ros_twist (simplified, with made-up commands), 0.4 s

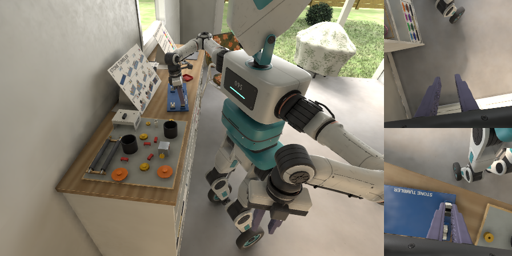R 215 -388 68, -19 7 -98, 37 93 0, 13. L 339 430 177, 0 0 -100, -82 57 0, 32. Base. Camera 643 587 750, -35 -68 -64, -90 44 2

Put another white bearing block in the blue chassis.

right_twist: {linear: {x: 0.001, y: 0.001, z: -0.024}, angular: {x: 0.00, y: -0.02, z: 0.00}}
right_gripper: {position: 0.000}
left_twist: {linear: {x: 0.000, y: 0.000, z: 0.000}, angular: {x: 0.00, y: 0.00, z: 0.00}}
left_gripper: {position: 0.032}
cmd_vel: {linear: {x: 0.000, y: 0.000}, angular: {z: 0.000}}
